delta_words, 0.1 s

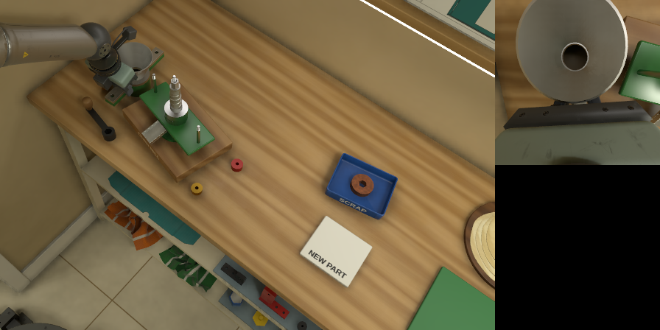R -222 1006 774, 13 97 22, 85 0 -53, 28. Base. Camera 1052, 8 87 49, 100 -10 0

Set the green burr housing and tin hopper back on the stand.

R up 5 tipaway 0 close 28 B500500500
